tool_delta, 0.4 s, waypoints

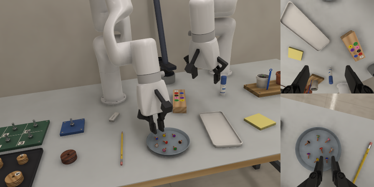R 23 410 608, 9 97 -22, -92 -1 -40, 19. L 221 310 760, 14 98 14, -72 0 69, 82. Camera 482, -3 43 90, 100 8 0

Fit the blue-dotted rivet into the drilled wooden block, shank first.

R497499513501500499500 L504517518493496470500
